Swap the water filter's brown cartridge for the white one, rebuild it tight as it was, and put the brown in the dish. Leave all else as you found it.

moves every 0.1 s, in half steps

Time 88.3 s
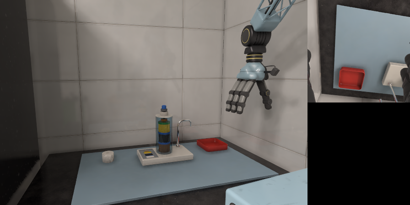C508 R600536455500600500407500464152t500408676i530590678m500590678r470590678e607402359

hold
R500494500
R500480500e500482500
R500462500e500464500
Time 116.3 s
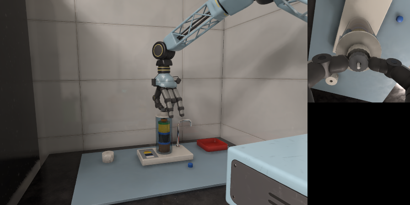C508 R512545490500600500550500413028t500472657i530595676m500524660r470595676e586431414

R500502500500562500500t500495500m500504500
R498500499500584500500t500495500i500514492m500505499r500514492
R498498499500596500500t500497501i500517491m500505500r500517491
R500500500500600500500t500500501i500517490m500502500r500517490
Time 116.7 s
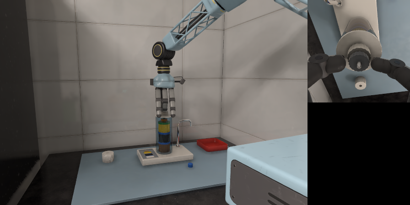C508 R511545490500600500495500400037t500468658i530608669m500529660r470608669e581428411

R502500501500600500500i500515490r500515490
R500498500500600500500t500501500i500513490r500513490
R500500500500598500500i500511492m500499500r500511492
R500500500500598500500
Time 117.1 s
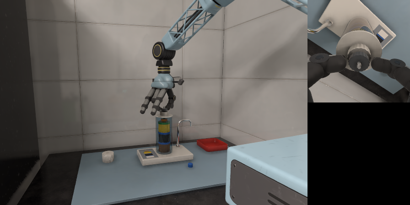C508 R512545490500600500438500421036t500469658i530621660m500529660r470621660e574424408

R501500498500598500500
R500500500500600500500i500501499r500501499
R500500500500600500500
R500498500500598500500
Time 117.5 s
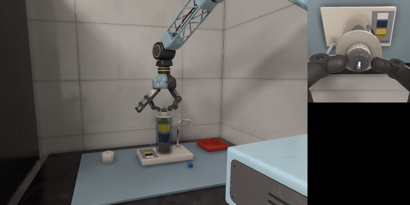C508 R512545490500600500402500479036t500469658i530624657m500528660r470624657e567422404

R501498498500598500500
R501500498500598500500
R500500500500598500500
R500500500498598499500
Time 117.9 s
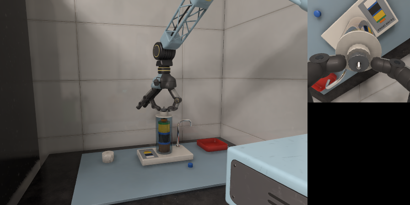C508 R512545490499600500416499554036t500469658i530625657m500528660r470625657e560420401

R500500500498598499500
R500500500500600500500
R500500500501600498500
R501498498501598498500
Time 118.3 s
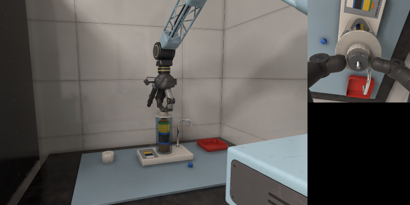C508 R512545490500600500470500595036t500469658i530625657m500528660r470625657e552419398

R501500498500598500500
R500500500500598500500
R500500500500598500500
R500500500500598500500
